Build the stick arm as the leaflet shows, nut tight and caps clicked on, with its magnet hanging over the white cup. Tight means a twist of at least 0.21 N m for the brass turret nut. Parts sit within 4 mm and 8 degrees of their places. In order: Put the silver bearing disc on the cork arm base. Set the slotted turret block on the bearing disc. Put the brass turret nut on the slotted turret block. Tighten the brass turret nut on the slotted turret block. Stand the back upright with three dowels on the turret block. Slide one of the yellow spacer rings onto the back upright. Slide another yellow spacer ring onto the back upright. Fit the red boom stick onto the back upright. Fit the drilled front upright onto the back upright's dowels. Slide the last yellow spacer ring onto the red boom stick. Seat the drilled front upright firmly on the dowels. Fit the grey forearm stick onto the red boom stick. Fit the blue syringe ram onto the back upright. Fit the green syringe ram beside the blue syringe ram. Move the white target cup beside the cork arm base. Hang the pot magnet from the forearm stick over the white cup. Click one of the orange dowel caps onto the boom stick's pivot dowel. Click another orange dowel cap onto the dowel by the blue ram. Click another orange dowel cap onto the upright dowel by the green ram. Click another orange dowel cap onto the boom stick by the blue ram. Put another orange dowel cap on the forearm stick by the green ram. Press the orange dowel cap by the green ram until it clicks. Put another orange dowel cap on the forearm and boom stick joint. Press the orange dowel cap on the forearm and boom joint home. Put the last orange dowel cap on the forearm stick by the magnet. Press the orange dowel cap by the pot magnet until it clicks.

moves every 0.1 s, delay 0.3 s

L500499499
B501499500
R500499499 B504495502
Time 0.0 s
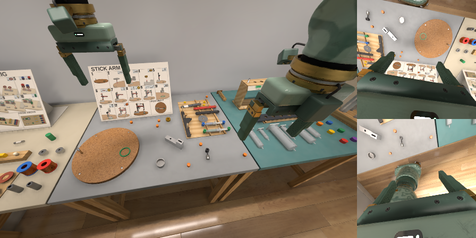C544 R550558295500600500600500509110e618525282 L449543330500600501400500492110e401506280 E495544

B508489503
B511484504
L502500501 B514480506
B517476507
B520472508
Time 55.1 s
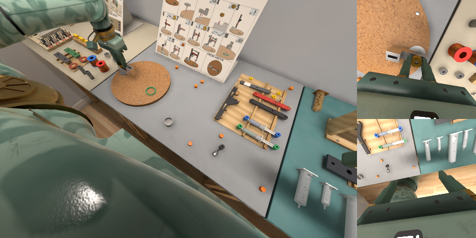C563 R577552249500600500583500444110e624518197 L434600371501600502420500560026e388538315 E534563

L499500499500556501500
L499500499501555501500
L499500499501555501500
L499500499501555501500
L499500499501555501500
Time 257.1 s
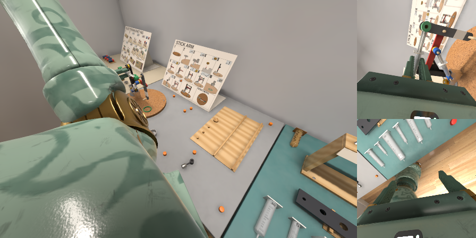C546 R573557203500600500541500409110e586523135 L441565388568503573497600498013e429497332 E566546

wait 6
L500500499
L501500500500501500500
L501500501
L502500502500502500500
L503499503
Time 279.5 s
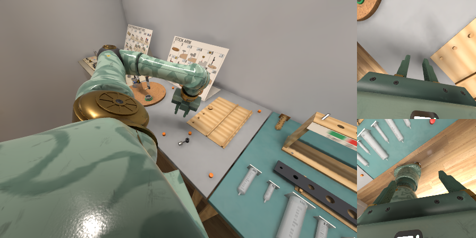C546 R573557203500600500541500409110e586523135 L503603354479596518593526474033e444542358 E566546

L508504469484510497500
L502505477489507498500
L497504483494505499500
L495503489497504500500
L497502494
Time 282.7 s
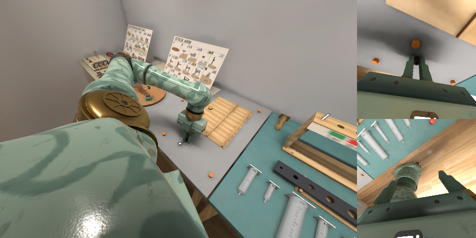C546 R573557203500600500541500409110e586523135 L510616327486597480581500441015e450548360 E566546

L498483504500499500500
L493481513502495501500
L487482524505490503500
L481485538511487505500
L477488549517486506500
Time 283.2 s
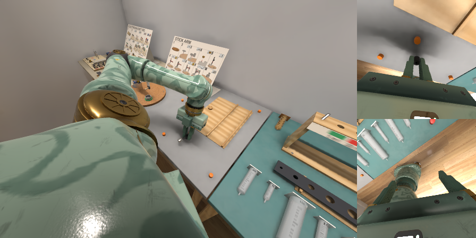C546 R573557203500600500541500409110e586523135 L509609328486597481582500442015e449546360 E566546

L478493556524487506500
L482496559530489505500e492498497
L487497558533491503500
L490496555534493501500
L491495550533494500500
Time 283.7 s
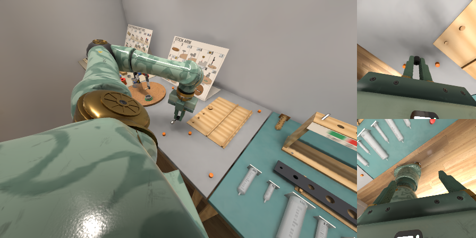C546 R573557203500600500541500409110e586523135 L499603353480598506592521467015e439538356 E566546

L491493547534495499500
L490493543534497498500
L489493538534498497500
L487494532534500496500
L486494527534502494500
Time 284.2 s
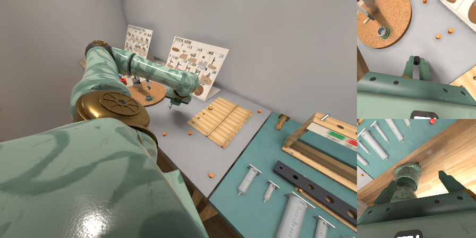C546 R573557203500600500541500409110e586523135 L494601378475581554594533494015e438538355 E566546

L484492520533506492500
L482490514531510491500
L479489506528514489500
L476489500524518488500
L473493492518523487500
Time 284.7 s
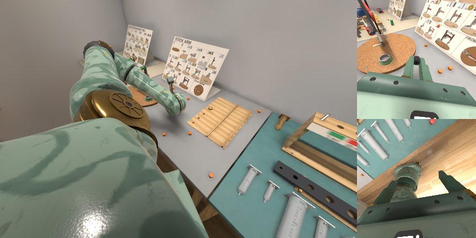C546 R573557203500600500541500409110e586523135 L485597396485531594598518510015e437538355 E566546

L471497486511527486500
L470500483502528486500
L470502483494529487500
L468506489487527490500
L466509496483524493500
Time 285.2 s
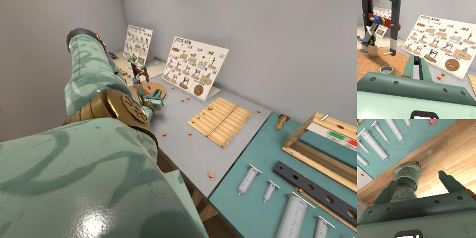C546 R573557203500600500541500409110e586523135 L471593393527497596596494473015e433529351 E566546

L469508505483520496500
L475506513484516498500
L483503516486513499500
L490501515488511499500
L495500511492508500500
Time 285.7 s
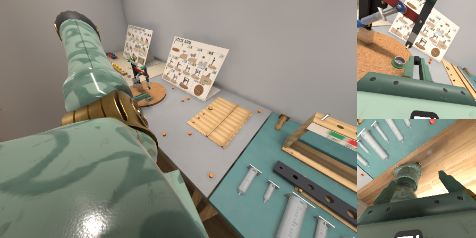C546 R573557203500600500541500409110e586523135 L454597391567512574573469439015e433520349 E566546

L498500507495505500500
L499499503497502500500
hold
hold
hold
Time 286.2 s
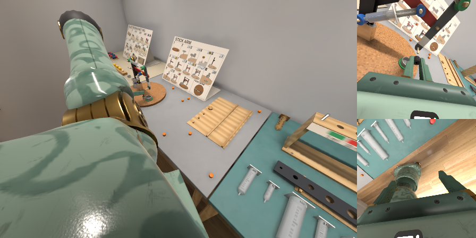C546 R573557203500600500541500409110e586523135 L450598397578523559562458434015e435520350 E566546

hold
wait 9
L502498501504500495500
L503497503508499491500
L503498504510498489500
L503498504509498489500
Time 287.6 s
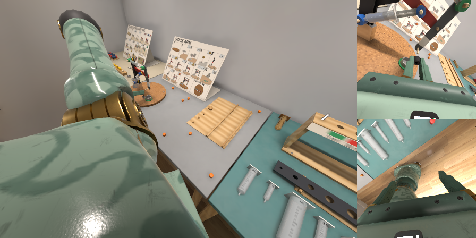C546 R573557203500600500541500409110e586523135 L450598397578522559562457434015e435520350 E566546

L502498502505499493500
hold
hold
hold
hold
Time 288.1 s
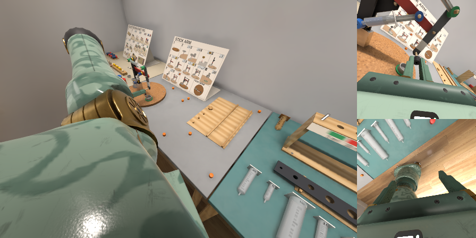C546 R573557203500600500541500409110e586523135 L452597399578501562556457430015e432529351 E566546

L501499502
L502499503
L502499502
L501500501
L501499501500499501500
L500499501499500502500
L500498500497500504500
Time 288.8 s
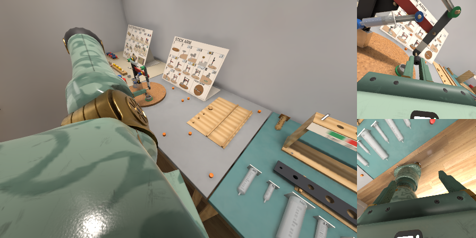C546 R573557203500600500541500409110e586523135 L453597400578501562556457430015e432529351 E566546

L500498500495500505500
L500499500494500506500
L499500501493500507500
L499499500494500507500
L500499500495500505500
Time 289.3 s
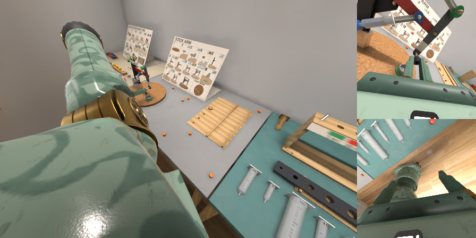C546 R573557203500600500541500409110e586523135 L453596400578508562559457432015e433525350 E566546

L502500501
L502499503499500501500
L501499502
hold
hold
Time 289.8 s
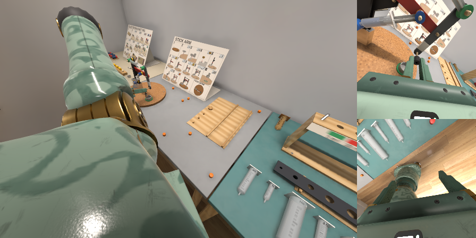C546 R573557203500600500541500409110e586523135 L453596401576521561563456436015e435519350 E566546

hold
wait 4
L498500498504500496500
L496501496508500491500
L495501495510500489500
L496501494509500491500
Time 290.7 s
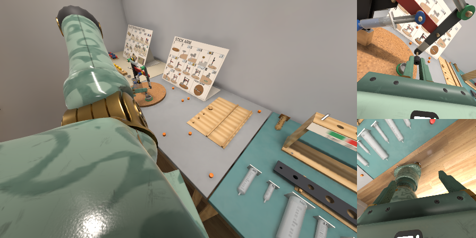C546 R573557203500600500541500409110e586523135 L454596401576522561563457436015e436518350 E566546

L497501495502501499500
L497502495494501507500
L496501495491502511500
L497502496491502510500
L498501498495501506500
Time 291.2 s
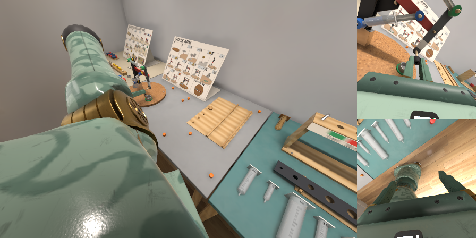C546 R573557203500600500541500409110e586523135 L451597398578507562558457431015e432527350 E566546

L499500499
hold
hold
hold
hold
hold
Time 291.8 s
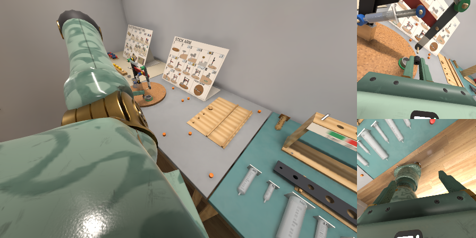C546 R573557203500600500541500409110e586523135 L450598397578522559562458434015e434520350 E566546

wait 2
L501499502502500497500
L503498503506499493500
L503499504507498491500
L503499504507498491500
L503498503508499492500
L503498503507499492500
L502499502504499495500
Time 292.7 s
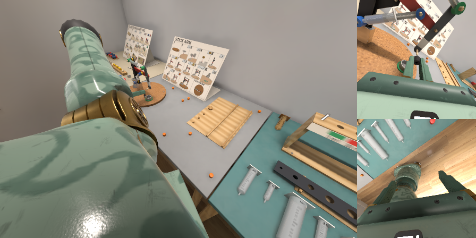C546 R573557203500600500541500409110e586523135 L452598398578510561559457432015e433525350 E566546

hold
hold
hold
L501499501
L502499503
L502499503
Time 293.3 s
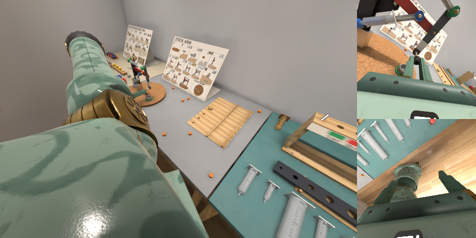C546 R573557203500600500541500409110e586523135 L453597400578498563556457429015e431531351 E566546

hold
L501499500
L501498500499500501500
L500498501496500504500
L499499501494500506500
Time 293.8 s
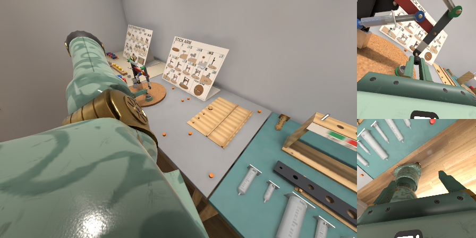C546 R573557203500600500541500409110e586523135 L453597401578498563556457429015e431531351 E566546

L500500500494500507500
L500499500494500507500
L500499500494500506500
L500499500495500505500
L501499502
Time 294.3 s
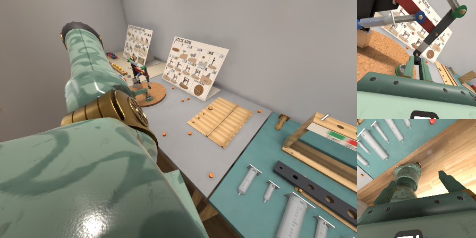C546 R573557203500600500541500409110e586523135 L454597401578509563559457432015e433525350 E566546

L502500502
hold
hold
L500499500
hold
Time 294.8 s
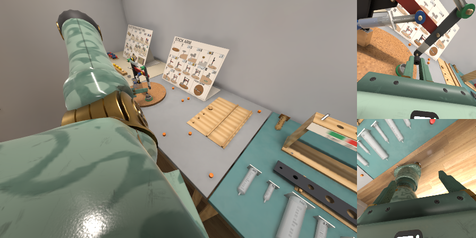C546 R573557203500600500541500409110e586523135 L454596402577518562562456435015e434520350 E566546

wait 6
L501500501
L503499503
L503499503
L503499503
L503499503
L503499504
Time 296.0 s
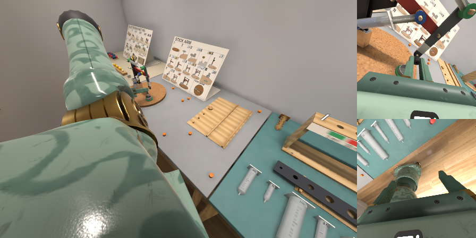C546 R573557203500600500541500409110e586523135 L455596402577518562562456435015e435520350 E566546

L503499504
L503499503
L502499502
hold
hold
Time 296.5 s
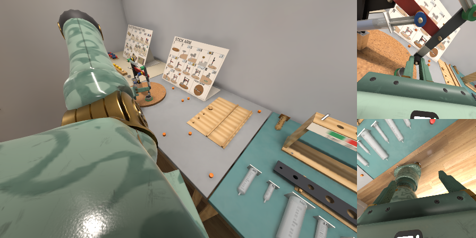C546 R573557203500600500541500409110e586523135 L457596404577518562562456435015e435520350 E566546

L499500498
L498500497500500500509
hold
L499499499500500500510
L499499500500500500509
